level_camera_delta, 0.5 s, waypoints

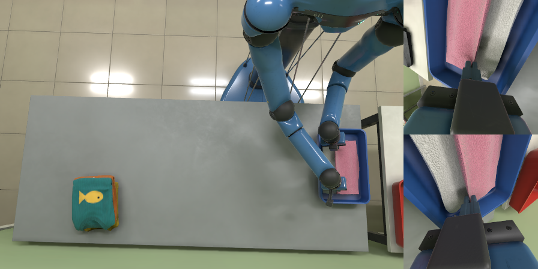R 612 1402 -2, 49 85 -19, 87 -50 1, 4. L 621 1401 190, 49 86 -15, -87 50 0, 3. Base. Camera 1452, 1 99 17, 100 -1 0

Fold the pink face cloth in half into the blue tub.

R476511500501500504497 L476512501502500504499
